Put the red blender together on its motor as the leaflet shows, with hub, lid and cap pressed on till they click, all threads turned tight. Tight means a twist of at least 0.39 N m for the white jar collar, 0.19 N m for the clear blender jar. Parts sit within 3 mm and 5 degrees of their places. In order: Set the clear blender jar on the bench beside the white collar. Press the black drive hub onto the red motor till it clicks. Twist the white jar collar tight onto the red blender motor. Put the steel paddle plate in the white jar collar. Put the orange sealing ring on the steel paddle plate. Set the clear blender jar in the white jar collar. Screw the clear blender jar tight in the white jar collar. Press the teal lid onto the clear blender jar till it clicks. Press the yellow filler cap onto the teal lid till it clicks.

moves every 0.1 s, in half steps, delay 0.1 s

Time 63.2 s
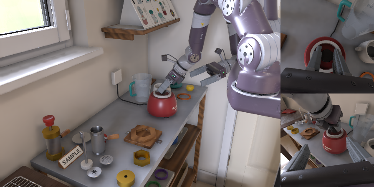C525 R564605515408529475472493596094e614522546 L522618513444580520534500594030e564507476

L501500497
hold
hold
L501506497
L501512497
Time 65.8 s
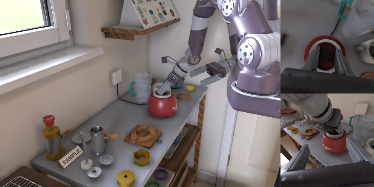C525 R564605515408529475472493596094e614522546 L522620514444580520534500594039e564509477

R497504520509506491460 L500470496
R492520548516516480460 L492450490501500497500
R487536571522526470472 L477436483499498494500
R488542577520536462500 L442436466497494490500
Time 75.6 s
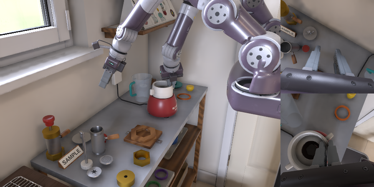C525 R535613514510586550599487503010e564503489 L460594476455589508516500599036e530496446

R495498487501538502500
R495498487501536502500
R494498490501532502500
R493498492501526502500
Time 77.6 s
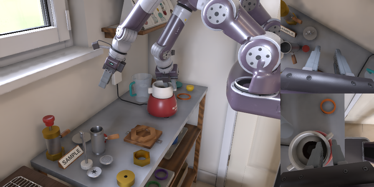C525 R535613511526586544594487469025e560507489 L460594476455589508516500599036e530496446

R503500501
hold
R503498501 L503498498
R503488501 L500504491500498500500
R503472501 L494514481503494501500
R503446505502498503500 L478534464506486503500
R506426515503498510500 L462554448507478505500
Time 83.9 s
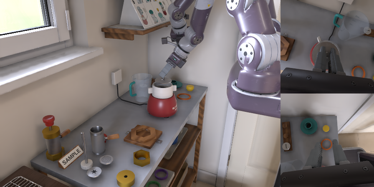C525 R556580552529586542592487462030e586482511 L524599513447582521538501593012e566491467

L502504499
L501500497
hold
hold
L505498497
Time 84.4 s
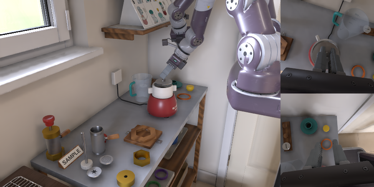C525 R556580552529586542592487462030e586482511 L524600513447582522538500592012e566493468

L509498495
L512496493
L512496493
L510496492
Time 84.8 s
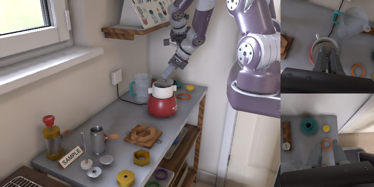C525 R556580552529586542592487462030e586482511 L526600512447582522538500592012e567492468

L506498494
hold
hold
hold
L486500503
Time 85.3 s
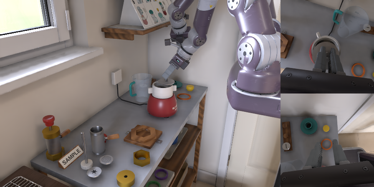C525 R556580552529586542592487462030e586482511 L527600512447582522538500592012e568492467

L474500507
L481502506
L492504502
L501512497
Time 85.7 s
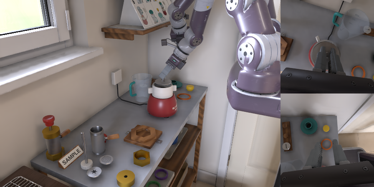C525 R556580552529586542592487462030e586482511 L523601513448582522538500592012e565493468

L503516498
L502518499
L501518497
L501520497
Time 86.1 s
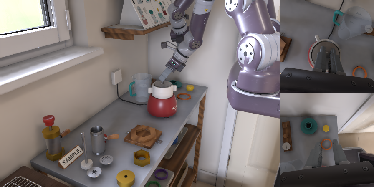C525 R556580552529586542592487462030e586482511 L523604513447582522538500592012e565496470

L502518499
L502514499
L501508497
L503504496
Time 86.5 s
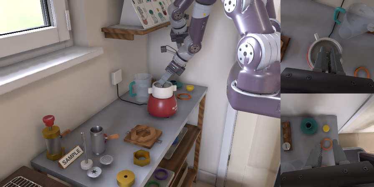C525 R556580552529586542592487462030e586482511 L523608513447582522538500592012e564499472

hold
hold
L501500497500500500510
hold
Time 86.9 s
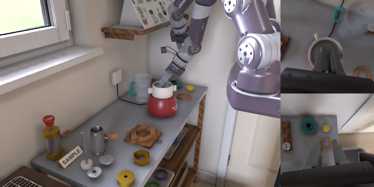C525 R556580552529586542592487462030e586482511 L523609513447582522538500592013e564499472

L502498499
hold
hold
hold
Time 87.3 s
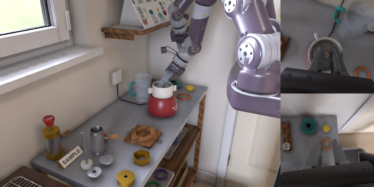C525 R556580552529586542592487462030e586482511 L523609513447582522538500592023e564499472

hold
hold
L500498496
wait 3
R503484496498500501500 L501486497
R507478496495498503500 L501470497
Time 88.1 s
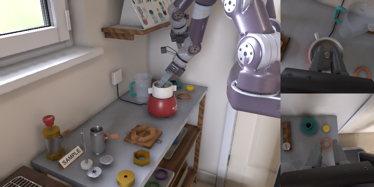C525 R556580552529586542592487462030e586482511 L523609513447582522538500592023e564499472

R520508498490496508500 L498446492502506499500
R530550501488492511500 L492430482503510498500
R530580501486484512500 L476430456503518498500
R525598500487478514500 L459438431500526496507
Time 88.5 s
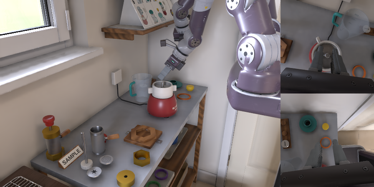C525 R559583553524590537593490466030e589480512 L522599512449582525542498591023e564491465

R518606499491474512500 L451448415494530494500
R512608498492472511500 L448456410490532494500
R510600497496472509500 L443460413488532495500
R508594498499474507500 L439462415488534495500
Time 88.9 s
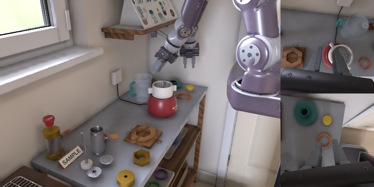C525 R563605553510594533598495483030e585488519 L512587496458585533560499580030e560480446

R503584498503478505500 L435462420491534496500
R500580500506482506500 L430462420497532499500
R496578500512488505500 L430466427504526503500
R495574503515494503500 L435472440507518505500
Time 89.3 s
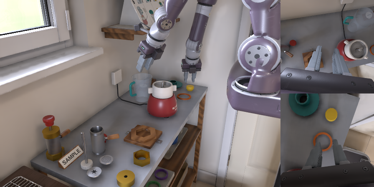C525 R564626554501593536600499500030e583509521 L497578477470587539579500561030e556478428

R497560504513496502500 L452484458507510505500
R499538503511498503500e508548486 L472496474e492504490
R501516502e511526487 L489500488501500502500
hold
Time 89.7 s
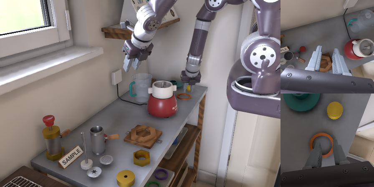C525 R564637554499590543600500502030e582519520 L488575469470584545583500555030e553480425

hold
R500498500
hold
hold
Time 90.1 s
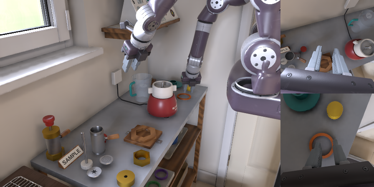C525 R564638554499590544600500503030e583520519 L488576469470584545583500556030e553480425

L503500501
R500498500
hold
hold
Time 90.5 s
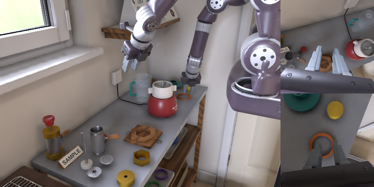C525 R563638554499590544600500503030e583520519 L488576469470584545583500556030e553480425

hold
R493504504
R482510508
R478518510
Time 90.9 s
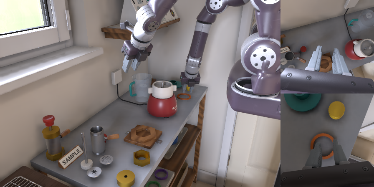C525 R562639555499590544600500503030e583520519 L488576469470584545583500556030e553480425

R482524508
R490524506
R498518501
R502508499
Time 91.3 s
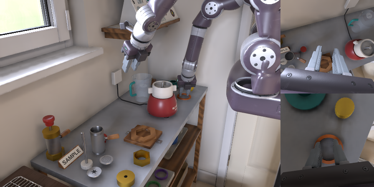C525 R558644556499590544600500502030e579525521 L488576469470584545583500556030e553480425

R502502499500500500515
R500500500
hold
R502500499
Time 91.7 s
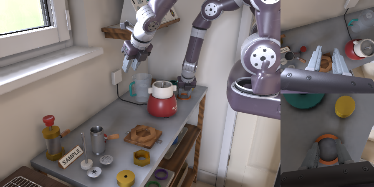C525 R559645556499590544600500502042e579527521 L488576469470584545583500556030e553480425

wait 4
R502488499
R499470498
R492436493500498500500
R483410486500496500500
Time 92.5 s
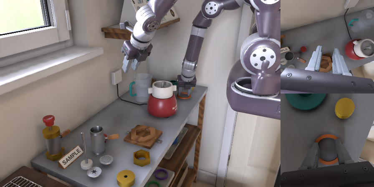C525 R558642556499590544600500503042e579524521 L488576469470584545583500556030e553480425

R471398477500494500500
R462402469500494500500
R454408462500492500500
R446416457499492498500
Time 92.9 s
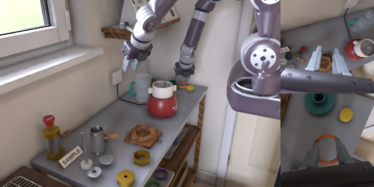C525 R553622552496590544600501506042e580506516 L488576469470584545583500556030e553480425

R440422449499492498500
R437432441500494500500
R439448435500494500500
R444462437500494500500
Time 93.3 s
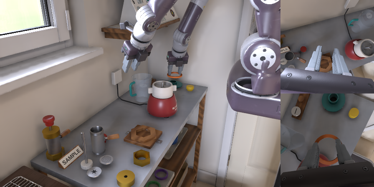C525 R540605541494590544599501512043e579494507 L488576469470584544583500556030e553480425

R458478450
R474490466500498500500 L503498501
R489498483
hold
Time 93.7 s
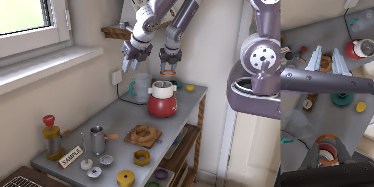C525 R531600530493590544599500515043e577493501 L488576469470584545583500556030e553480425

R502500499
hold
hold
R493502483
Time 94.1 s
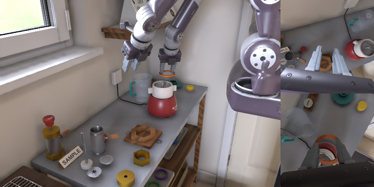C525 R530600530493590544599500515043e577493501 L488576469470584545583500556030e553480425

R484506463
R475514443
R470522434
R476532449
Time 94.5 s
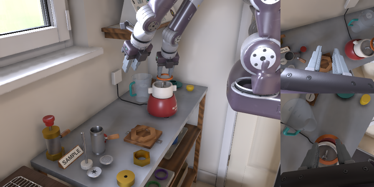C525 R525604519493589544599500515043e572497495 L488576469470584545583500556030e553480425

R490536474
R500536491
R502530499
R501522502
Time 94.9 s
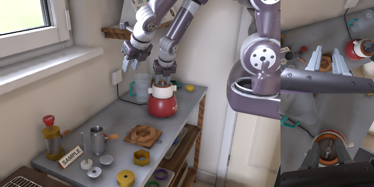C525 R524610515493590544599500515042e569502492 L488576469470584545583500556030e553480425

R501510502
hold
R503502501
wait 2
R502500499500500500491
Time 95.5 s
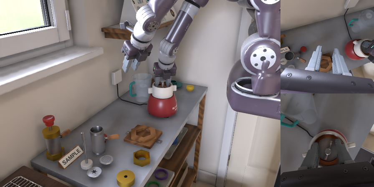C525 R523612515493590544599500515043e568504493 L488576469470584545583500556030e553480425

hold
hold
hold
hold
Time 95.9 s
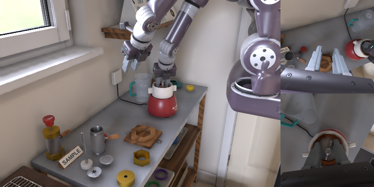C525 R523613515493590544599500515033e567504492 L488576469470584545583500556030e553480425

hold
hold
R503498501
R504496500
hold
R503498501
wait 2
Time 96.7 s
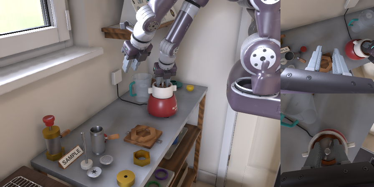C525 R524612515493590544599500515033e568504492 L488576469470584545583500556030e553480425

R503488501
R503474501
R503456501
R503446505
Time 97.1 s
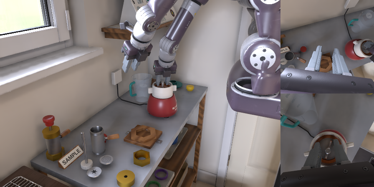C525 R524609515493590544599500515033e569502493 L488576469470584545583500556030e553480425

R502456524505496502500
R499476548510492506500
R493498575513484511500
R484510591511476517496
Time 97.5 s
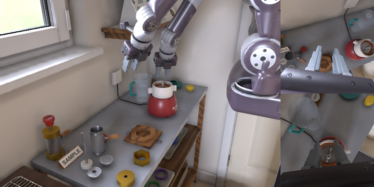C525 R523602525487586548598503521033e573497497 L488576469470584545583500556030e553480425

R475512596505472518500
R471506592502472515500
R470504585497476511500
R474506572494482506500
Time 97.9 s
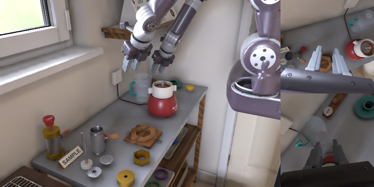C525 R517604542470584546592512538029e575499506 L488576469470584545583500556030e553480425

R482508551494490501500
R490508528496496497500
hold
R501500502
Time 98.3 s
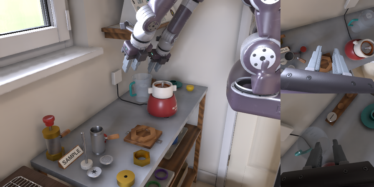C525 R514606552468585541589513543029e574501514 L488576469470584545583500556030e553480425

hold
hold
R491506512
R479516523
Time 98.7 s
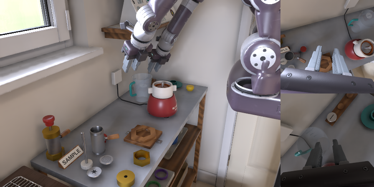C525 R514606552468585541589513543029e573501515 L488576469470584545583500556030e553480425

R479524521
R489528513
R497530504
R500532500
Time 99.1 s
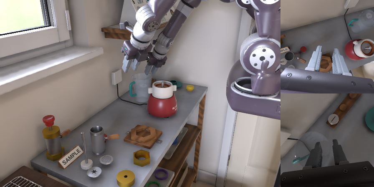C525 R510612556468585541589513543029e569506518 L488576469470584545583500556030e553480425

R502530499
R502522499
R502512499
R502504499501500502471
